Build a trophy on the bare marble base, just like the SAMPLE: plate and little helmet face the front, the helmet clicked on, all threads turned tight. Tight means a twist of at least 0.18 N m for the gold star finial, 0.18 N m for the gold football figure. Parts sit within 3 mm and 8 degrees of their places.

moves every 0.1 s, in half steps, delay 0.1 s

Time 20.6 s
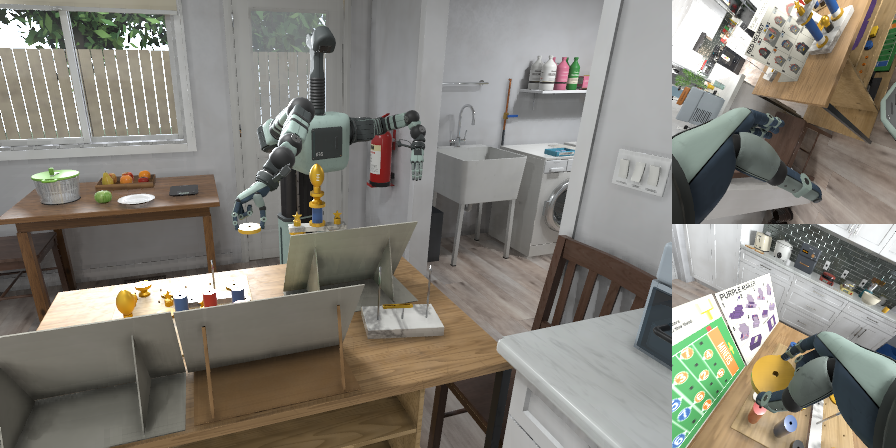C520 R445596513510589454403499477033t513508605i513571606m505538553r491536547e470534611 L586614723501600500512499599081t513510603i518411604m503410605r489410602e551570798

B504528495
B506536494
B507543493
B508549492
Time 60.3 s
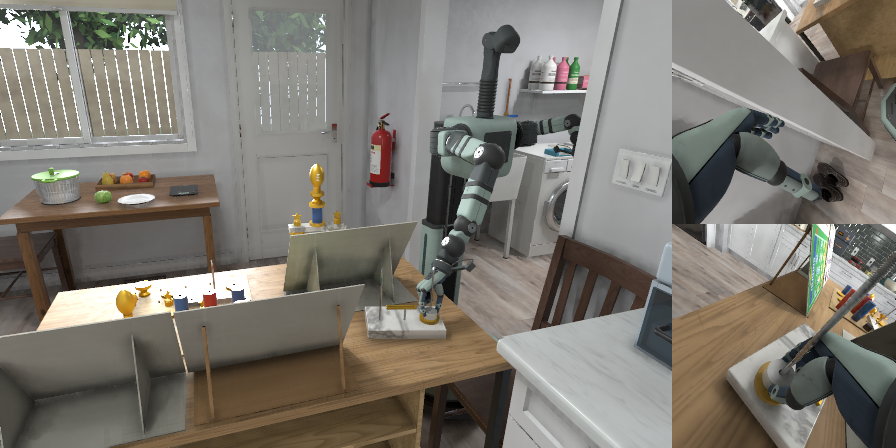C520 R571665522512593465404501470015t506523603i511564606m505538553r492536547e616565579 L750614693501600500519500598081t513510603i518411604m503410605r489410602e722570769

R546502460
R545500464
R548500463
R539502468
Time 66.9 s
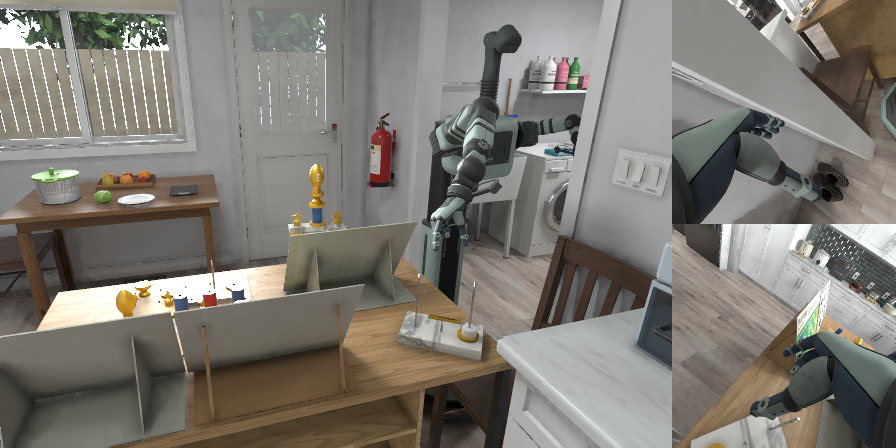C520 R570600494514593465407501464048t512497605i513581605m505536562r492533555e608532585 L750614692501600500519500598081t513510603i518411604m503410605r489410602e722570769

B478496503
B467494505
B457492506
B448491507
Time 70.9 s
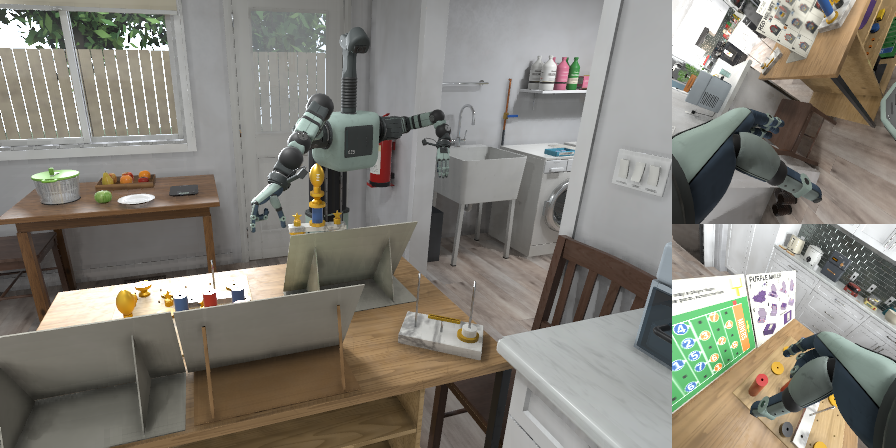C520 R455600523517593467410501456048t512497605i513581605m505536562r492533555e484532617 L617614737500600500511500599081t513510603i518411604m503410605r489410602e582570811

hold
hold
hold
R477504541
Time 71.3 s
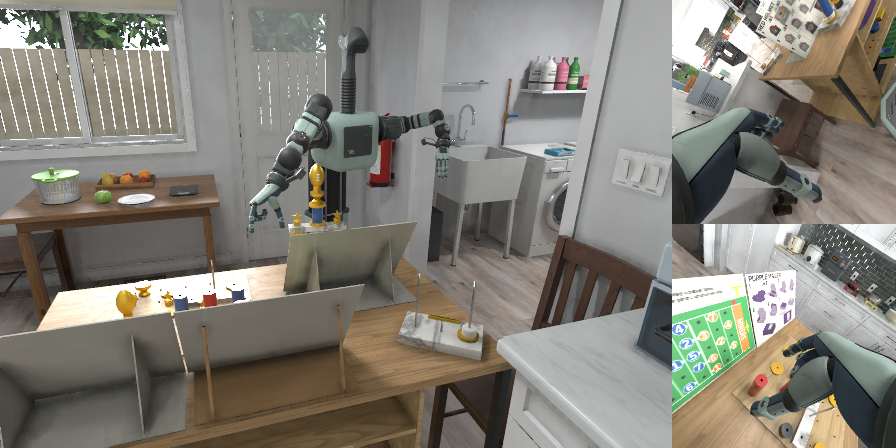C520 R454600523517593467410501456048t512497605i513581605m505536562r492533555e484532617 L617614736501600500511500599081t513510603i518411604m503410605r489410602e582570811

R452514579
R441528595500498500500
R444546589
R449560582
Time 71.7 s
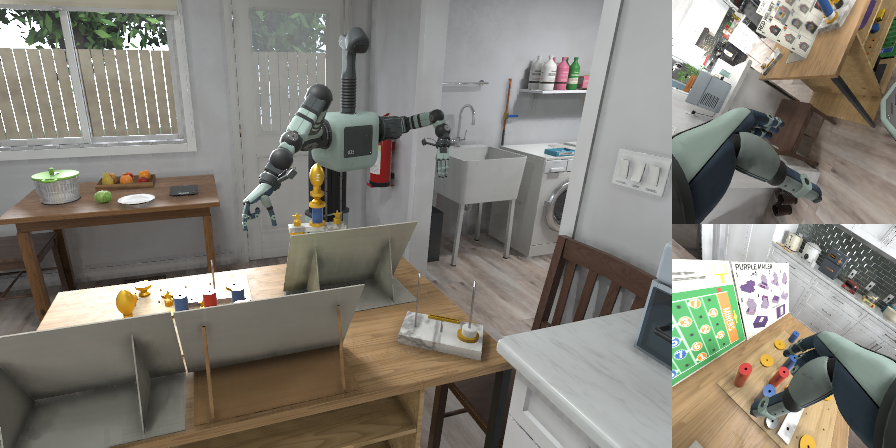C520 R445605538517593467410501456048t512497605i513581605m505536562r492533555e484525621 L617614737501600500511500599081t513510603i518411604m503410605r489410602e582570811

R452566579e491506495
R452568577500500500500
R452570577500498500500
R453570575
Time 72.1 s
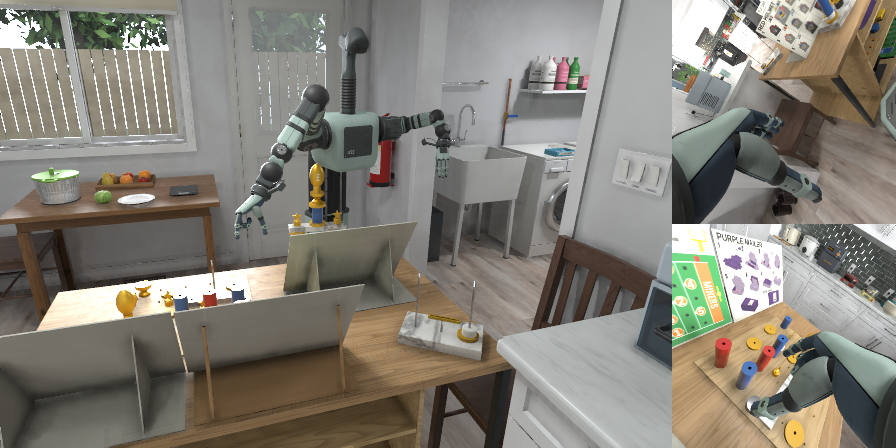C520 R436619554517593467411501455048t512497605i513581605m505536562r492533555e481525620 L617614736500600500511500599081t513510603i518411604m503410605r489410602e582570811

R454574573
R457578570
R457580568500498500500
R459582565e463566470
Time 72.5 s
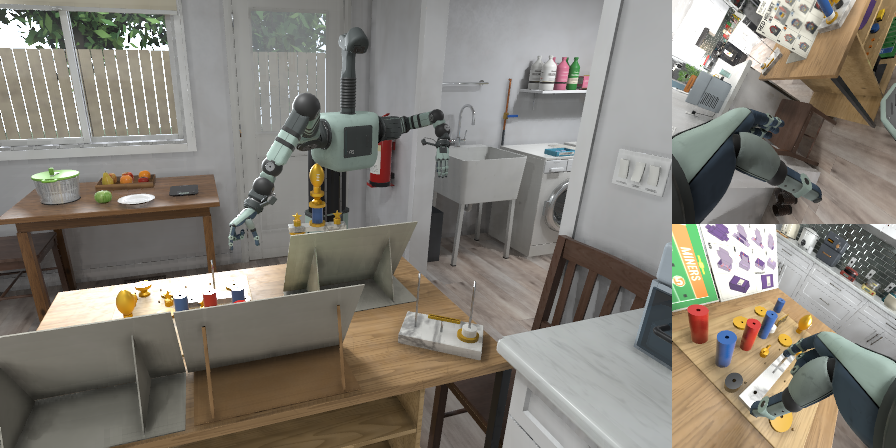C520 R426635569518593467411501454048t512497605i513581605m505536562r492533555e474531616 L617614737501600500511500599081t513510603i518411604m503410605r489410602e582570811

R461584563
R464588562499498502500
R464588560
R462586559
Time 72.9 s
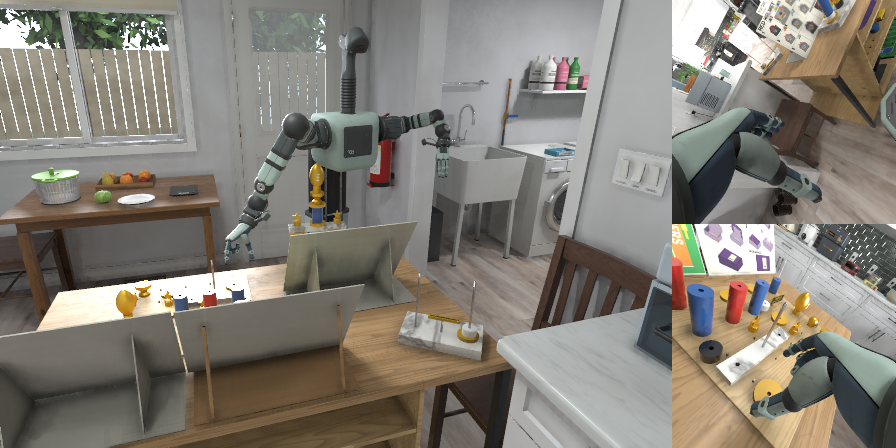C520 R419653581517593467412500453048t512497605i513581605m505536562r492533555e465546610 L617614736501600500511500599081t513510603i518411604m503410605r489410602e582570811

R464580556
R476550536
R491518514
hold
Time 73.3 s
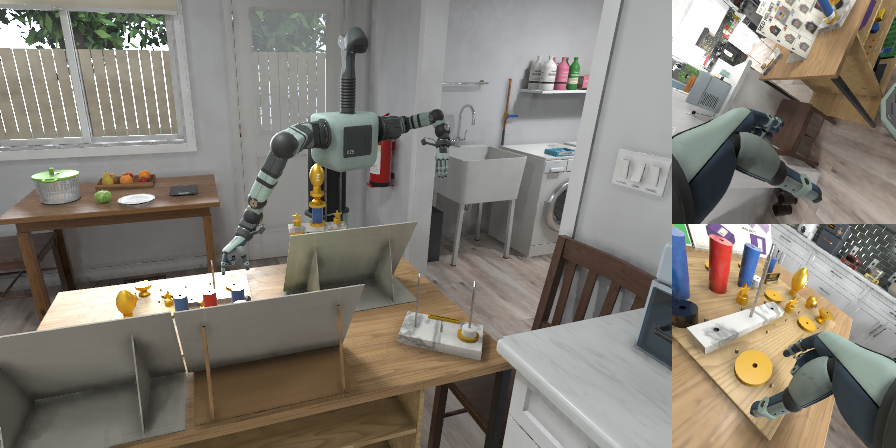C520 R413667590518593467412500453048t512497605i513581605m505536562r492533555e456562609 L616614736501600500511500599081t513510603i518411604m503410605r489410602e582570811

hold
hold
R499500502
R500506494
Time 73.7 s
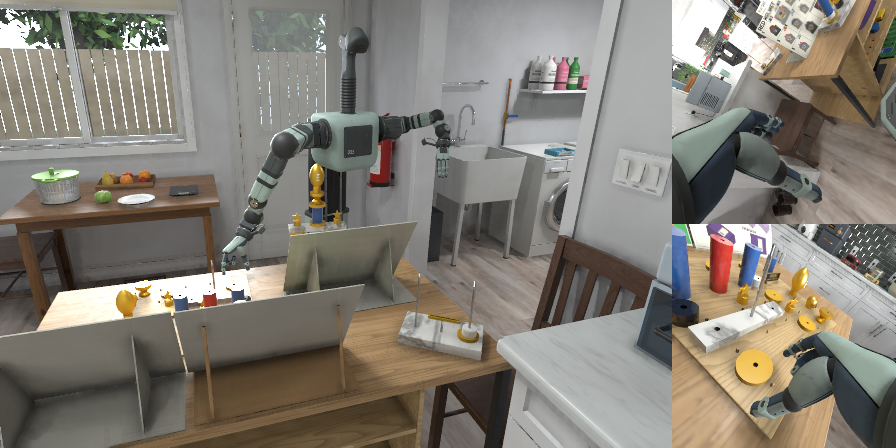C520 R413667590517593467412500453048t512497605i513581605m505536562r492533555e456562609 L617614736501600500511500599081t513510603i518411604m503410605r489410602e582570811

R498514479
R498520468
R499524464
R501526471t500503500i500496500
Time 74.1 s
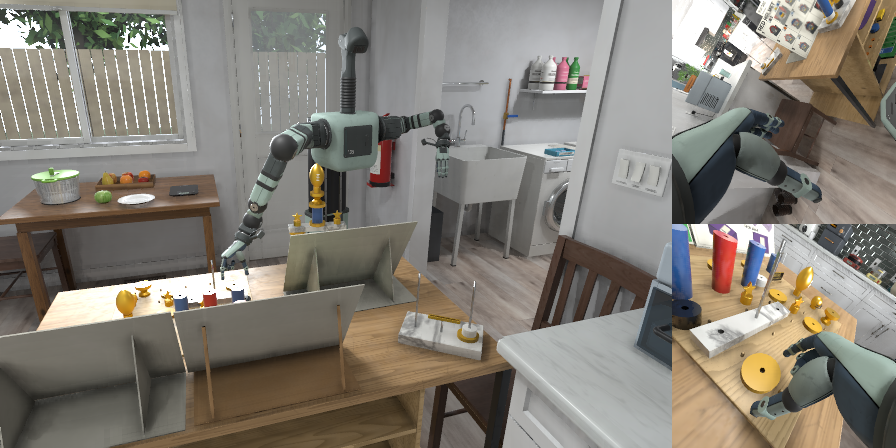C520 R413670585518593467412500453048t512497605i513581605m505536562r492533555e455563609 L617614736501600500511500599081t513510603i518411604m503410605r489410602e582570811

R499526485t500505500i500495500
R497520495i500495500e502524501
R498510499500498500500t500504500i500495500
R502504501t500504500i500495500
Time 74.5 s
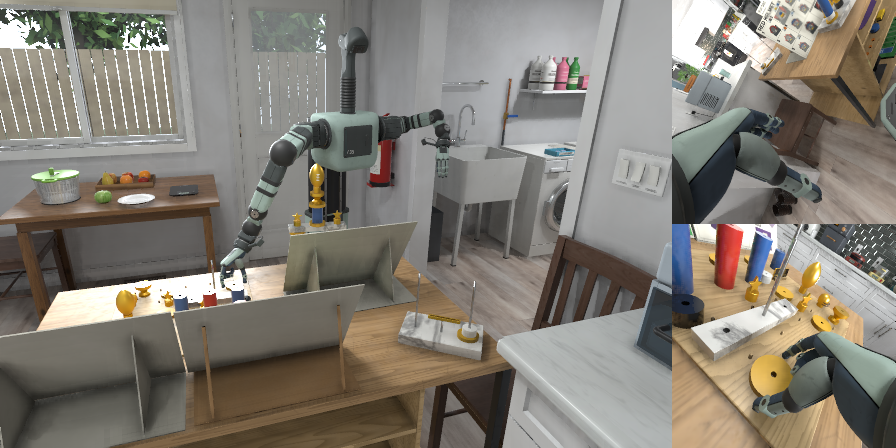C520 R413675582517593467412500453041t512502605i513576605m505536562r492533555e455568609 L616614736501600500511500599081t513510603i518411604m503410605r489410602e582570811

Ri500495500
R499500502t500503500i500495500
Rt500503500i500495500
Rt500499500i500499500
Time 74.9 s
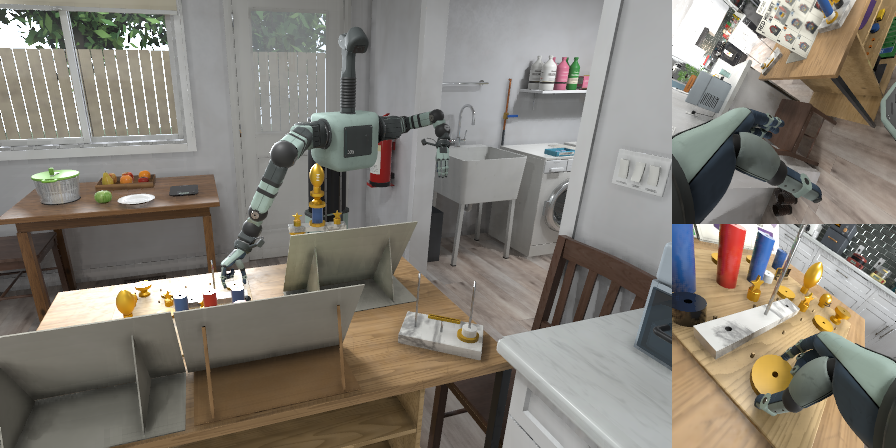C520 R413676582518593467412500452035t512505605i513571605m505536562r492533555e455569609 L617614736501600500511500599081t513510603i518411604m503410605r489410602e582570811

Rt500504500i500495500m500500499
Rt501510500i501490500m500500498r500500498
Rt501513500i501487499m500500497
Rm500500497r500500497
Rt501514499i501487498m500500497
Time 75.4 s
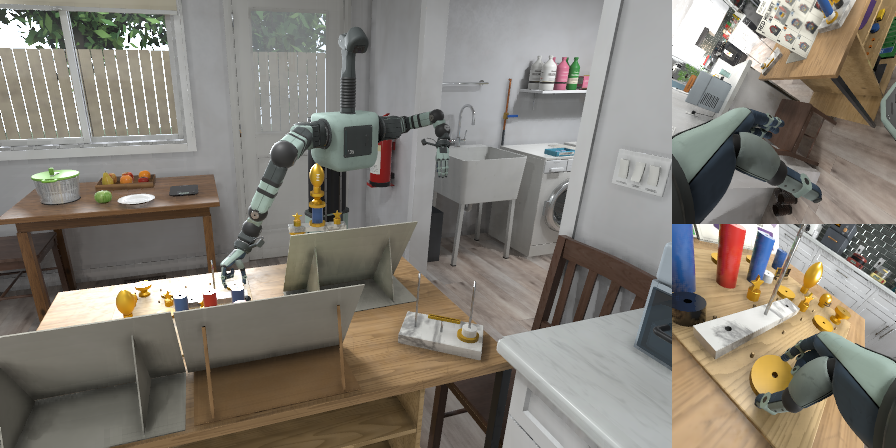C520 R413676582518593467412500452034t513506605i513569606m505536560r492534554e455569609 L617614736501600500511500599081t513510603i518411604m503410605r489410602e582570811

R499498502m500500497r500500498
Rr500500498
Rm500500497r500500498
hold
R499494502m500500498r500500498
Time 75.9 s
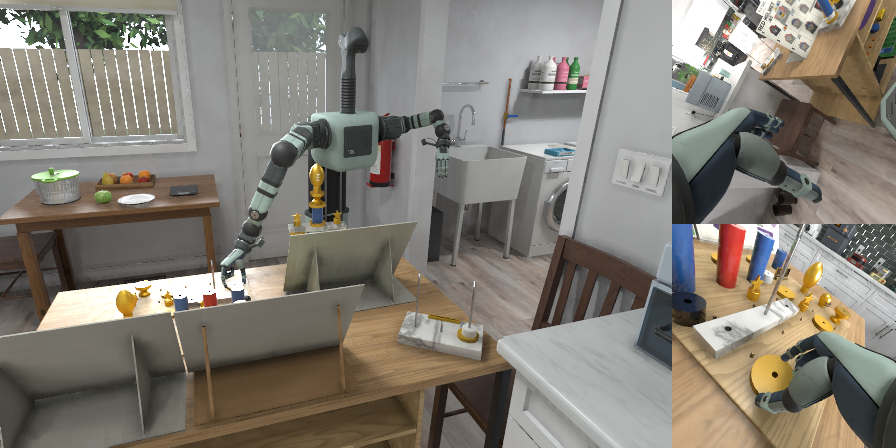C520 R413676582518593467412500452033t513506605i513569605m505536556r492534551e455569609 L617614736501600500511500599081t513510603i518411604m503410605r489410602e582570811

R500470500
R501442496m500501498r500501498
R510416482
R518404468
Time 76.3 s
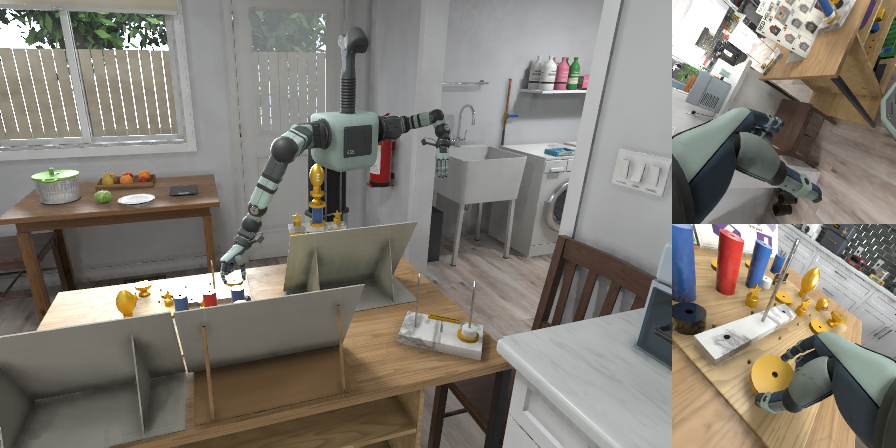C520 R413670582518593467412500452033t513506605i513569605m505537554r492534549e456564609 L616614736501600500511499599081t513510603i518411604m503410605r489410602e582570811

R524398457
R525398453500502500500r500501499
R526398452
R526400452
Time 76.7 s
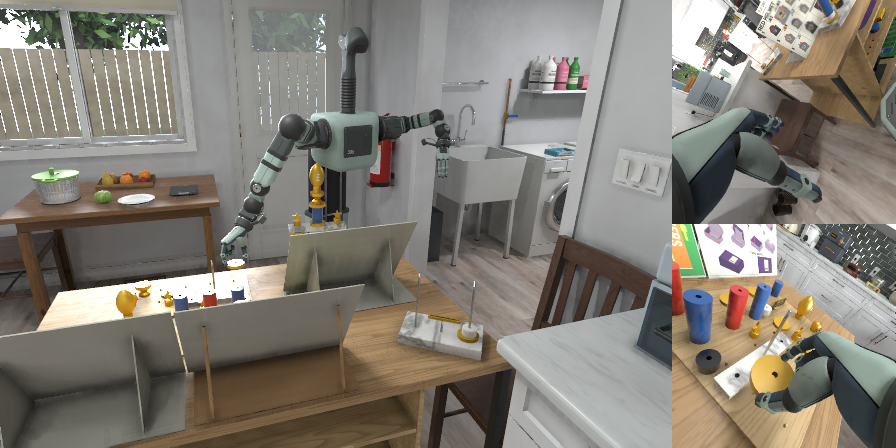C520 R418649573518593467412500453033t513506605i513568605m505537553r492535548e464545610 L617614736501600500511499599081t513510603i518411604m503410605r489410602e582570811

R526402450e542432528
R528404446e539442529
R529406442e535448530
R530408438e529456528
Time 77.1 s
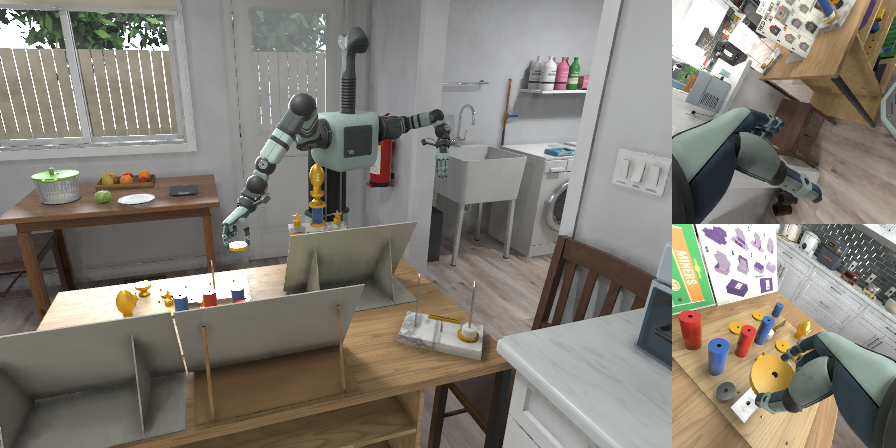C520 R423628563517593467412500453033t513506605i513568605m505537553r492535547e472530616 L617614736501600500511500599081t513510603i518411604m503410605r489410602e582570811

R533410435e526464525
R534414433e521472521
R534416433e516480516
R536420432e512490508
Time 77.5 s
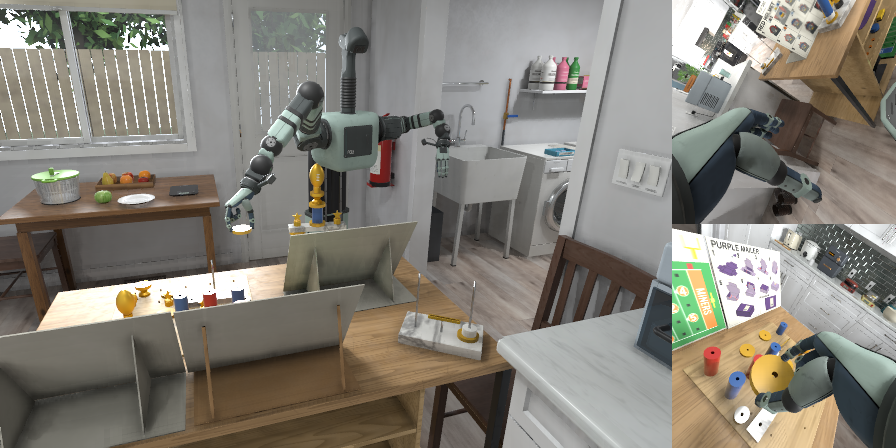C520 R430609549517593467412500453033t513506605i513568605m505537553r492535547e477522622 L617614736501600500511500599081t513510603i518411604m503410605r489410602e582570811

R542438421e508510494
R543460417e504528482
R528482444e501526484
R509494480e501510492
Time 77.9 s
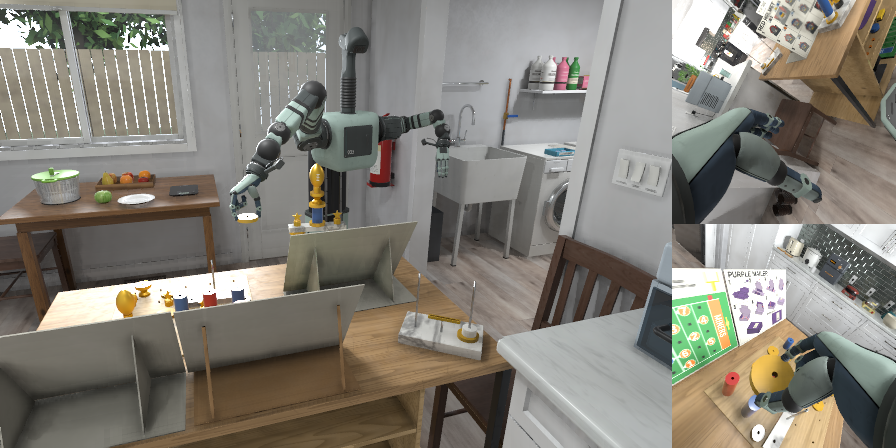C520 R439596533517593467412500453033t513506605i513568605m505537553r492535547e479523621 L617614737501600500511500599081t513510603i518411604m503410605r489410602e582570811

Re499502497
hold
hold
B501505500
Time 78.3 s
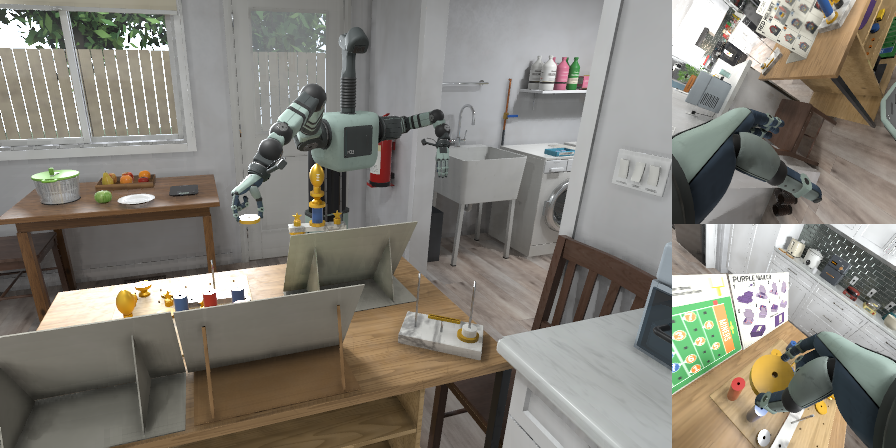C520 R440595530517593467412500453033t513506605i513568605m505537553r492535547e479524620 L616614736501600500511500599081t513510603i518411604m503410605r489410602e582570811

B503514499
B506525499
B508534499
B510543499
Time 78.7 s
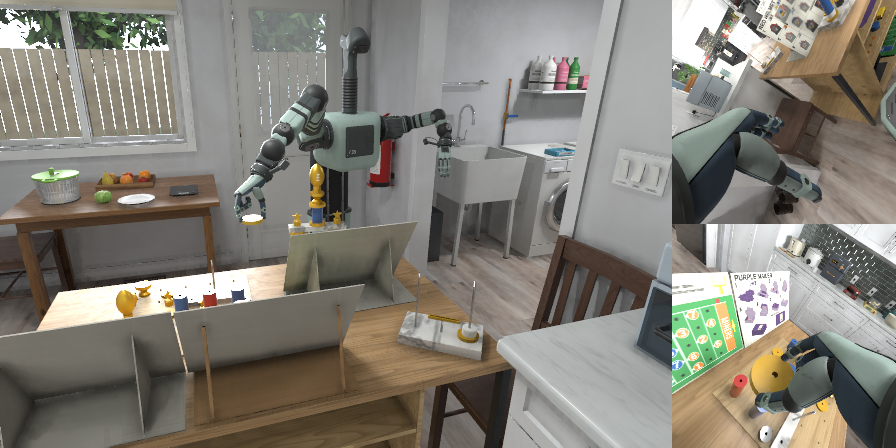C520 R443596532518593467412500453033t513506605i513568605m505537553r492535547e484525622 L620613737501600501511499599081t513510603i518411604m503410605r489410602e587570813

B512550498
B513557498
B514561498
R499498502 B515564497
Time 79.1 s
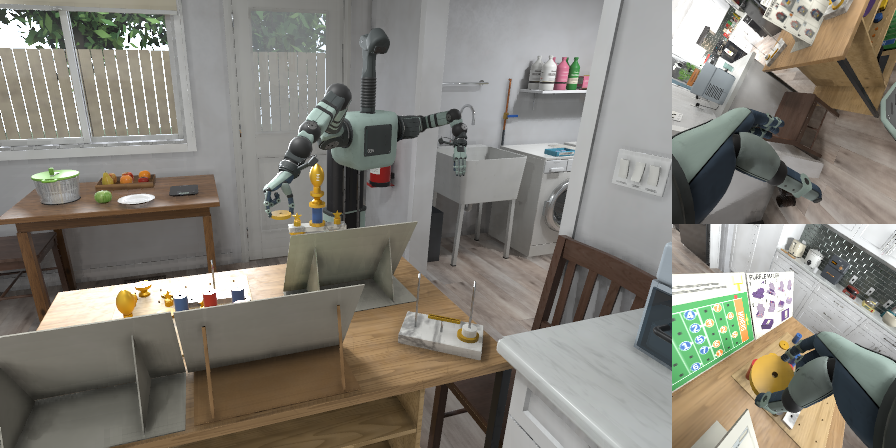C520 R464595540517593467411500453033t513506605i513568605m505537553r492535547e503524630 L641614745501600500511499599081t513510603i518411604m503410605r489410602e607570819

B516566497
B515566497
B515564498
B514560498
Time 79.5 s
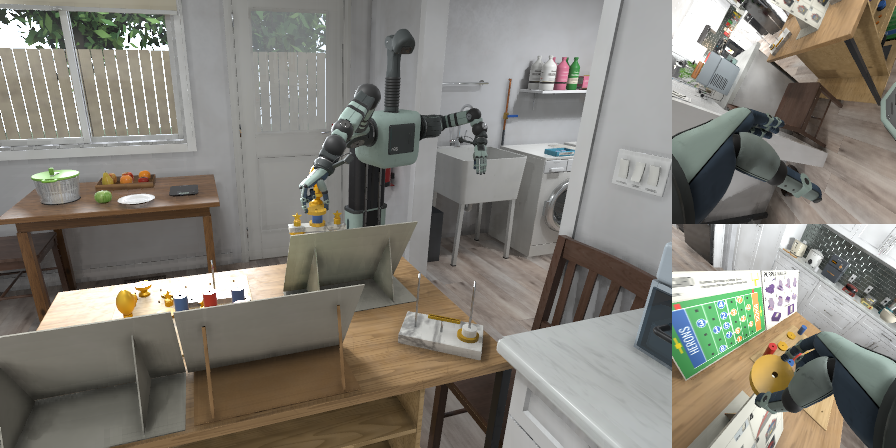C520 R489595550517593467411500454033t513506605i513568605m505537553r492535547e528525640 L668614754501600500512499599081t513510603i518411604m503410605r489410602e634570829

B513555498
B511549498
B510541499
B508532499
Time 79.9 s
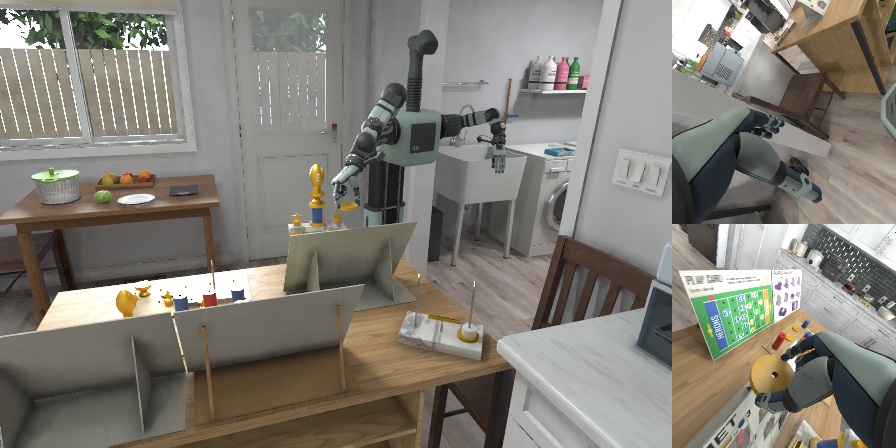C520 R511595559516593467411499455033t513506605i513568605m505537553r492535547e550524648 L691614762500600500513500599081t513510603i518411604m503410605r489410602e657570836

B505522499
R492504499501500498500 B502512499
R492502499 B503504500
B508500499
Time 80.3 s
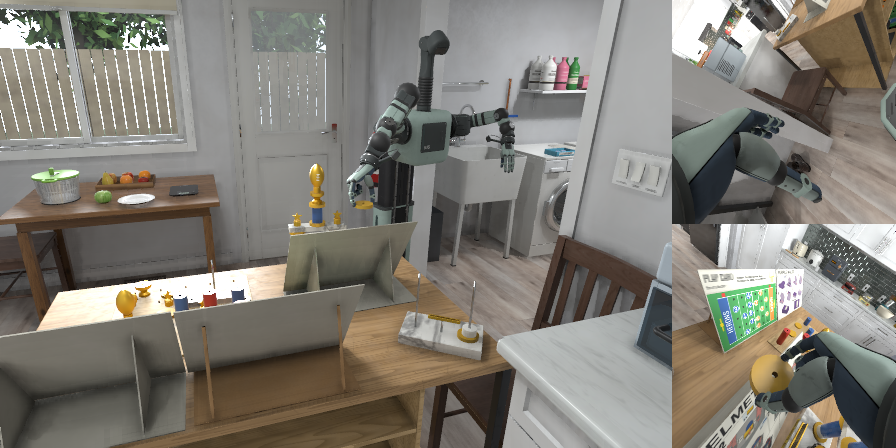C520 R520595563516593467411499455033t513506605i513568605m505537553r492535547e559525651 L701615765500600500513500599081t513510603i518411604m503410605r489410602e667570840

B517501498
B527503496
B536504495
B543505494
